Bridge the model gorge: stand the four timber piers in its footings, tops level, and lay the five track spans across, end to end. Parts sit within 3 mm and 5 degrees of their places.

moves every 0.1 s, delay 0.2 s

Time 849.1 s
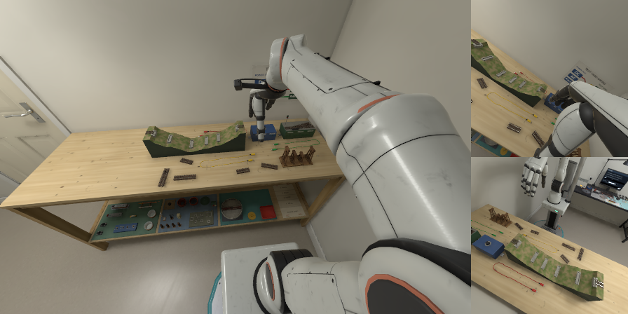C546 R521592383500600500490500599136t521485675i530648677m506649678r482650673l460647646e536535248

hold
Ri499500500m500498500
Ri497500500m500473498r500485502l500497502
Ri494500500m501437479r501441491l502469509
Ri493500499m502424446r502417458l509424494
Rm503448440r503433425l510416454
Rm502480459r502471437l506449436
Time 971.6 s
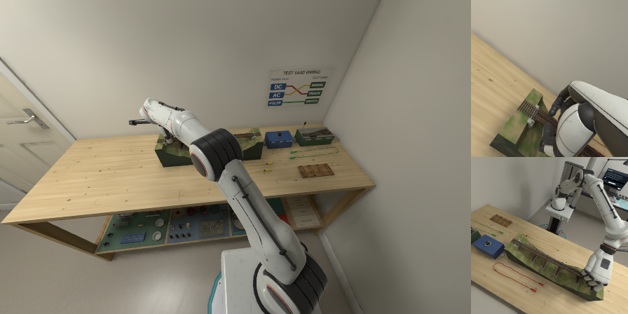C546 R410647425501600501487499599011t524544654i525589656m509562597r486559586l470557578e489567316

R501503499
hold
hold
Rt500502500i500498500
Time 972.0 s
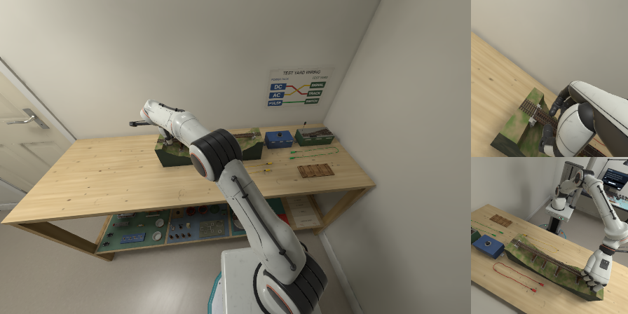C546 R410648425501600501487499599011t524544654i525589657m509562597r486559586l470557578e489567316

R501499499t500500501i500499500
Rt500499500i500501500
Rt500498500i500502500
Rt500497500i500503500
hold
R501497499i500502500m500500501r500500501l500500501
R501490499t499493501i499507500m500500505r500500503l500499502
R501481499t498488505i498512505m500499506l500498504
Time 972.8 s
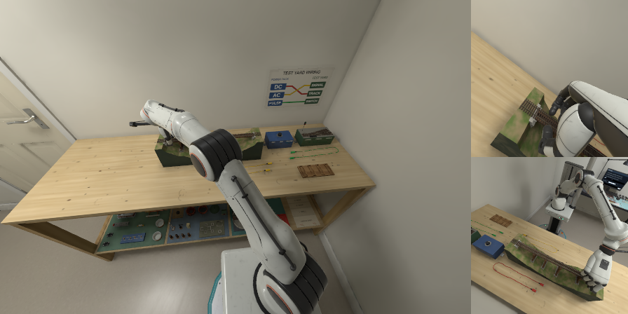C546 R410648425501600501487499599015t524541654i525592657m509562597r486559586l470557578e489567316

R502473497t497487511i498509508m500500506r499500503
R502469494t497492509i498506507r499500503l500500503
R503468485t497498504i499504505m500500502r500500503l501500502
R504468476t498500501l501500502
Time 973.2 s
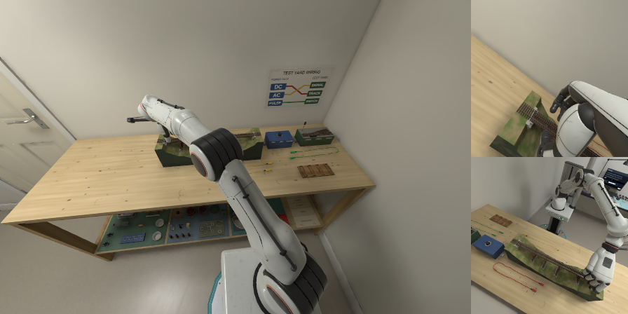C546 R410640424500600501487499599034t522528663i522604664m509562604r486558590l469555582e490565314

R505468469m500500501r500499502
R506469464t502499500
R506472464t502499500
R506474466
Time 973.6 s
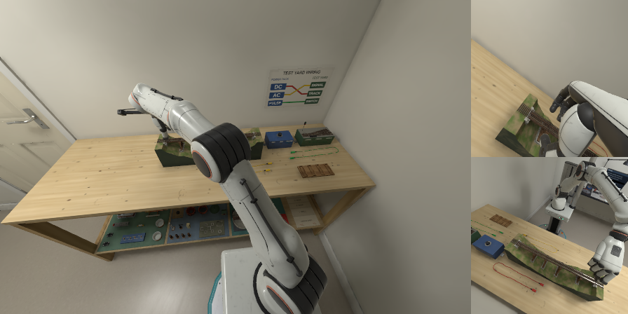C546 R411627414500600502487498599036t519527665i522607667m509562605r486558593l470555584e495554305

R504479474
R504485482
R502493491
hold
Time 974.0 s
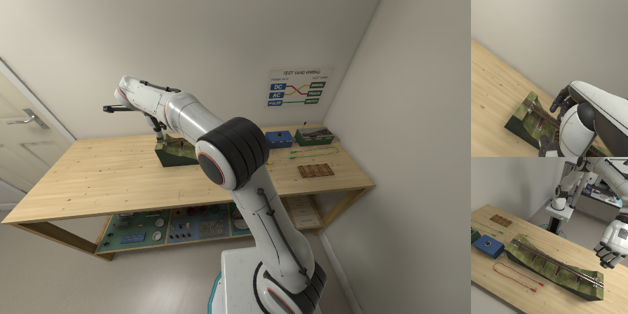C546 R413617402500600502487498599037t521526665i522607667m509562605r486557593l470555584e500548298

R501500499
hold
hold
hold
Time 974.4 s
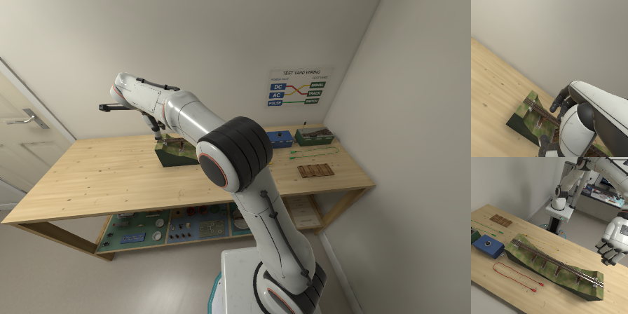C546 R413616400501600501487499599037t521526665i522607667m509562605r486557593l470555584e500548297

hold
hold
hold
hold
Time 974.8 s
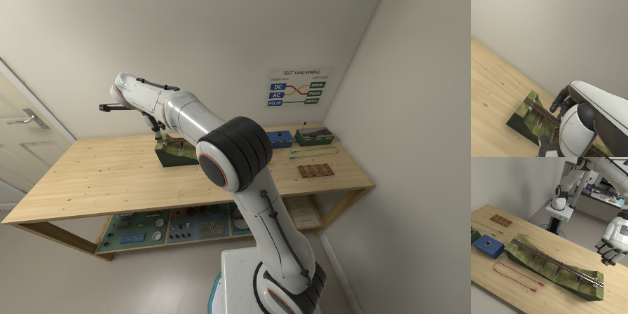C546 R413616400501600501487499599037t521526665i522607667m509562605r486557593l470555584e500548297

hold
hold
hold
hold
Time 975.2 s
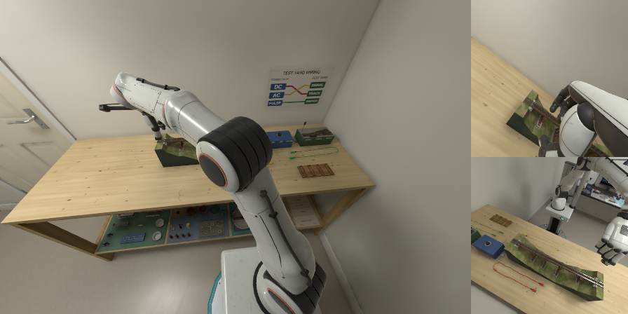C546 R413616400501600501487499599037t521526665i522607667m509562605r486557593l470555584e500548297

done
